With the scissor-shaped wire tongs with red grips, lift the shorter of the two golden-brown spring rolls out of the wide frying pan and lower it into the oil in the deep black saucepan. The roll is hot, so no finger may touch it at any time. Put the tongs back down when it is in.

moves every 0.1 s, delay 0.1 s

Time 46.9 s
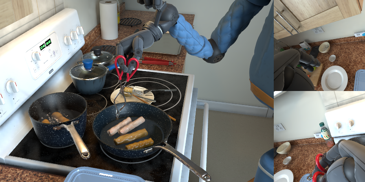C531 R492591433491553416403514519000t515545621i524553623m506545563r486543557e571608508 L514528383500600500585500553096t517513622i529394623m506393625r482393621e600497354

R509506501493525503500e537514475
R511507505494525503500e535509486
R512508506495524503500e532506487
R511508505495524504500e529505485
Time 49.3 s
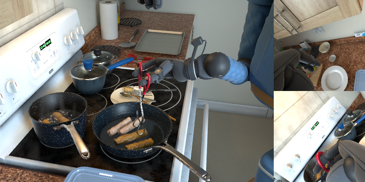C531 R500599439412525461463515592019t511518625i525562624m506545563r486543557e599616487 L514528383500600500585500553096t517513622i529394623m506393625r482393621e600497354

hold
Rt500498498i500504500
hold
Ri500504499
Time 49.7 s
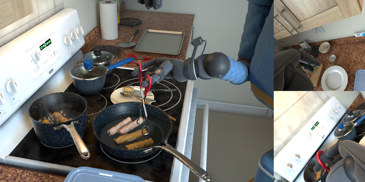C531 R500599439412525461463515592031t509508624i525567624m506545563r486543557e599616487 L514528383500600500585500553096t517513622i529394623m506393625r482393621e600497354

Rt500498499i500504500
Rt500500499i500505500
Rt501501499i501507501
Rt501503499i501508501
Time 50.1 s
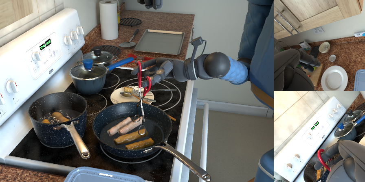C531 R500599439412525461463515592034t509508622i526572624m506545563r486543557e599616487 L514528383500600500585500553096t517513622i529394623m506393625r482393621e600497354

Ri501508501
Ri501507500
Ri500506500
Ri500504499
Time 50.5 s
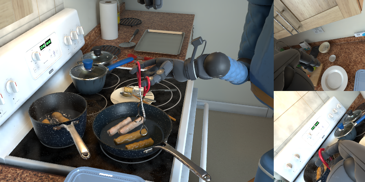C531 R500599439412525461463515592036t510510622i527581625m506545563r486543557e599616487 L514528383500600500585500553096t517513622i529394623m506393625r482393621e600497354

hold
Ri500499499
hold
Rt501505502i500496501
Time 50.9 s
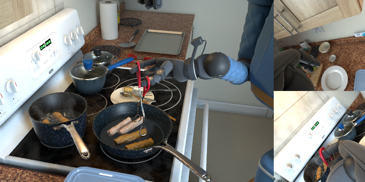C531 R500599439412525461463515592037t510510622i527584623m506545563r486543557e599616487 L514528383500600500585500553096t517513622i529394623m506393625r482393621e600497354

Rt501507502
Rt502508502
Rt502509500
Rt501505500
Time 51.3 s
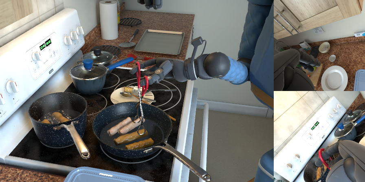C531 R500599439412525461463515592028t511518624i527580624m506545563r486543557e599616487 L514528383500600500585500553096t517513622i529394623m506393625r482393621e600497354

Rt500497499
Rt499493499
hold
hold
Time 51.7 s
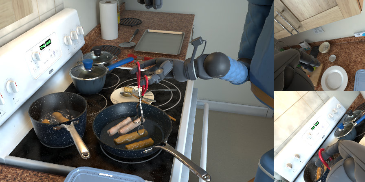C531 R500599439412525461463515592028t511518623i527580625m506545563r486543557e599616487 L514528383500600500585500553096t517513622i529394623m506393625r482393621e600497354

hold
hold
R500501499499498499500e494500504
R500503498498497499500e491500510
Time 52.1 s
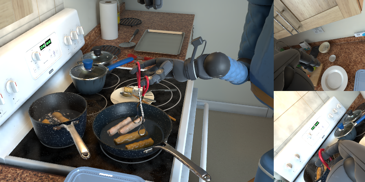C531 R500599439412525460463515592031t511515622i527580625m506545563r486543557e599616487 L514528383500600500585500553096t517513622i529394623m506393625r482393621e600497354

R499504498498496499500e490499513
R499506498498495499500e491499514
R499508497497495499500e491499514
R500509498498496499500e492499513
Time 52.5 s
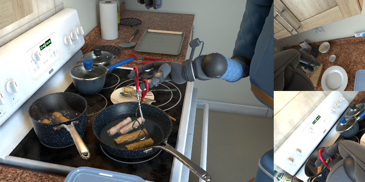C531 R499603437415525454457519588031t511514622i527580625m506545563r486543557e595616493 L514528383500600500585500553096t517513622i529394623m506393625r482393621e600497354

R501508499499497499500e492498511
R501507499e493498508
R501503500e495499503
hold
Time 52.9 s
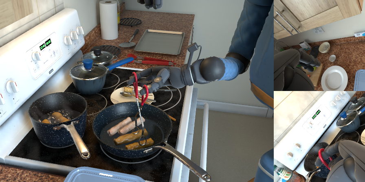C531 R499607437417525450454521587031t511514622i527580625m506545563r486543557e592615498 L514528383500600500585500553096t517513622i529394623m506393625r482393621e600497354

hold
hold
R503504498
R504510496
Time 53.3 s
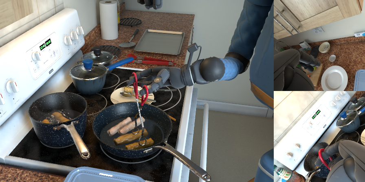C531 R499607437417525450454521587031t511514622i527580625m506545563r486543557e592615498 L514528383500600500585500553096t517513622i529394623m506393625r482393621e600497354

R504513497
R503512499
R502510500
R502507500
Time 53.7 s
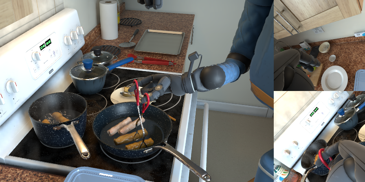C531 R500613436417526450454521587031t511514622i527580625m506545563r486543557e594615498 L514528383500600500585500553096t517513622i529394623m506393625r482393621e600497354

hold
hold
hold
Rt506506501m500499512r500498510
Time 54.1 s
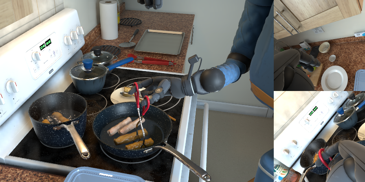C531 R500615436417525450454521587031t511514622i527580625m506545563r486543557e594615498 L514528383500600500585500553096t517513622i529394623m506393625r482393621e600497354

Rt506511501
Rt505511501
Rt501500500i500494500m500500502r500500502
Rt499501499i499487499m500500497r500500498
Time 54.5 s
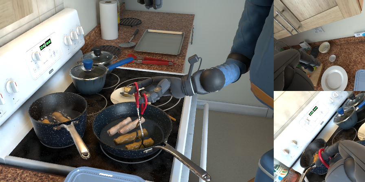C531 R500615436417526450454521587021t516524623i527580625m506544575r487541566e594615498 L514528383500600500585500553096t517513622i529394623m506393625r482393621e600497354

Rt500506498i499483497r500500497
Rt500509498i499489498m500500497r500500497
Rt500514497i499490498m500500497r500500497
Rt500511498i500492499m500500497r500500497
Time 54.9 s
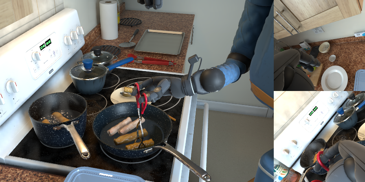C531 R500614436417526450454521587010t515528622i525566623m506544572r487541564e594615498 L514528383500600500585500553096t517513622i529394623m506393625r482393621e600497354

Rt500506499i500494499m500500497r500500497
Rt500500501i500499501m500500497r500500497
Rt500499501i500501501m500500497
R501496500m500500497r500501498
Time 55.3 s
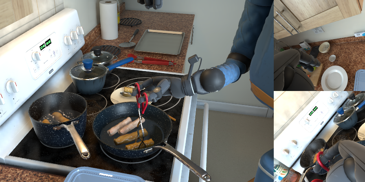C531 R500615436417526450454521587007t514531622i525565624m506544567r487541559e594615498 L514528383500600500585500553096t517513622i529394623m506393625r482393621e600497354

R501492500t500504499i500496499
R501487500m500501498r500501499e494500498
R502483499r500501499e493500498
R502480499t501503500
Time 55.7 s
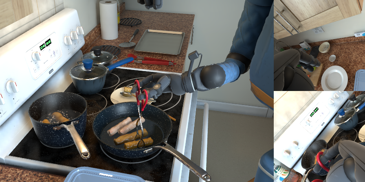C531 R500611436417526450454521587006t513531622i525564624m506544564r487542558e593615498 L514528383500600500585500553096t517513622i529394623m506393625r482393621e600497354

R501478500
R501478500e490499497
R502479500e483497501
R502485500e484497503
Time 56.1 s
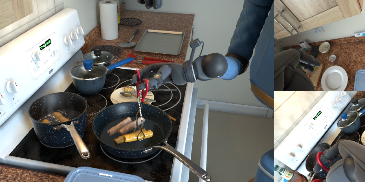C531 R500602436417526450454521587007t513531623i525564624m506545564r486542557e590615497 L514528383500600500585500553096t517513622i529394623m506393625r482393621e600497354

R501493500
hold
hold
hold
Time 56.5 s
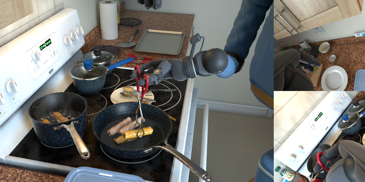C531 R500600436417526450454521587006t513531623i525564624m506545564r486542557e587614498 L514528383500600500585500553096t517513622i529394623m506393625r482393621e600497354

hold
hold
hold
hold
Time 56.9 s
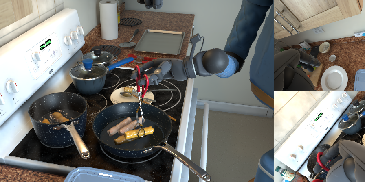C531 R500600436417526450454521587006t513531623i525564624m506545564r486542557e587614498 L514528383500600500585500553096t517513622i529394623m506393625r482393621e600497354

hold
hold
hold
R501496500
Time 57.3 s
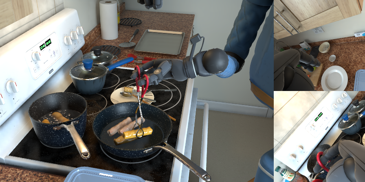C531 R500600436417526450454521587006t513531623i525564624m506545564r486542557e587614498 L514528383500600500585500553096t517513622i529394623m506393625r482393621e600497354

R497486502500502500500
R492476504500505500500e484498486
R486469507500508500500e471495484
R479466510500510500500t501504499i500496500e463491482
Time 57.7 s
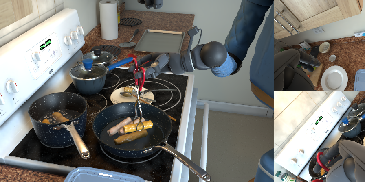C531 R497593437415526455459521589006t513531623i525564624m506545564r486542557e583614495 L514528383500600500585500553096t517513622i529394623m506393625r482393621e600497354

R470470515500514500500t501506498i500495499e464489478
R463478519500517500500t501507498i500493498e468487475
R459485520500518500500t501509498i500492498e470486476
R457489521500518500500t502509498i500491498e470484477
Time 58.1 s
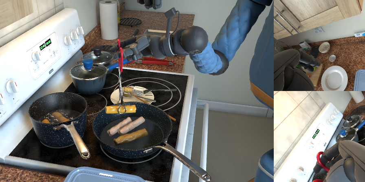C531 R481582445407526475480521596005t512532622i525563624m506545564r486542557e568609486 L514528383500600500585500553096t517513622i529394623m506393625r482393621e600497354

R458492521500518499500t502511497i500490497e470481479
R460492520500518499500r500501499e470478480
R464493518500516500500t502511497i500491497m500500499e473478482
R470494515500513500500e476479485
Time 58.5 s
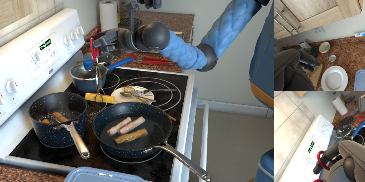C531 R462579455404527501507522597001t512534621i525560623m506545564r486543557e555601477 L514528383500600500585500553096t517513622i529394623m506393625r482393621e600497354

R477494512500510500500i500492498
R484495509500507500500
R492496504500504500500
R499497501
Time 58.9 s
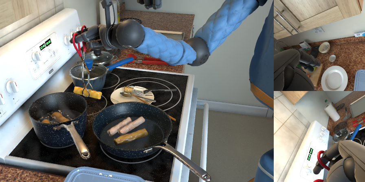C531 R451577461405527515521522595001t511535622i525561623m506545563r486543556e547593472 L514528383500600500585500553096t517513622i529394623m506393625r482393621e600497354

hold
hold
hold
hold
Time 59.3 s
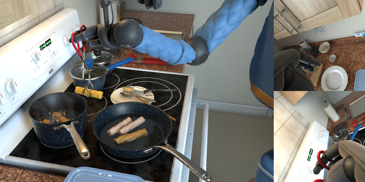C531 R451577461405527515522522595001t511535622i525560623m506545563r486543556e546593471 L514528383500600500585500553096t517513622i529394623m506393625r482393621e600497354

L502500500
Re498501499 L503502500e499504500
R502497500e497503498 L503504500e499506500
Re496504497 L502506499e499508501
